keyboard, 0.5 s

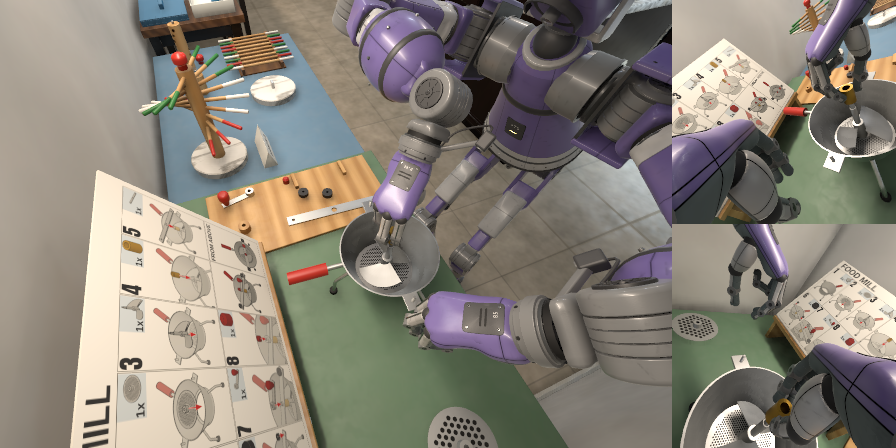R 107 454 294, 1 100 -3, -55 -2 -83, 15, tips 15 32 125, 24 62 126, 6 62 125, -10 43 56. L 147 440 115, 0 100 0, 95 0 -32, 26, tips 15 -27 125, 23 -67 126, 6 -67 125, -10 -40 66. Base. Camera 1448, 0 83 56, 100 0 0

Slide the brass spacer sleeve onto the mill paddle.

R> f41 x14
